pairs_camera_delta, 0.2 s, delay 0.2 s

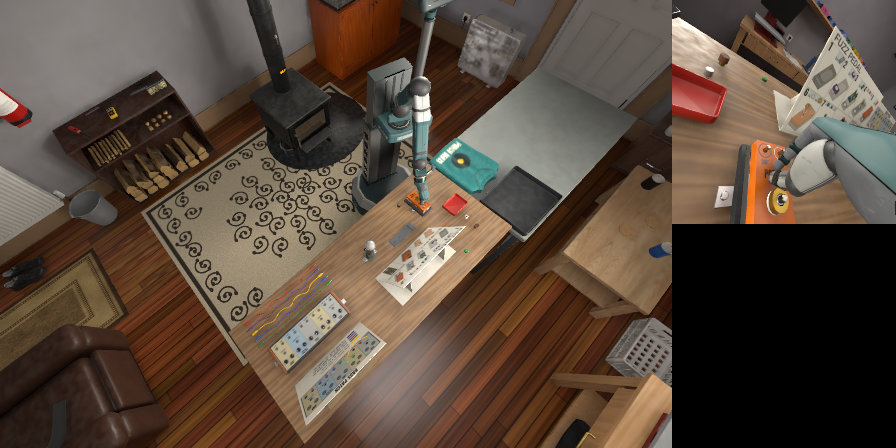R 482 -128 1661, 9 46 88, 15 87 -47, 0, tips 15 36 124, 17 52 125, 6 43 74. Base. Camera 1551, -7 -42 -90

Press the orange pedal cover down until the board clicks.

position x=+1 y=+4 z=+8 rotation rx=+0.0 ry=-0.1 rz=+0.1 thumb thumb_x=+0 thumb_y=+6 thumb_z=+0 index index_x=-1 index_y=-1 index_z=+0 middle middle_x=+0 middle_y=+0 middle_z=+0 | base forward=+0 left=+0 turn_left=+0.0
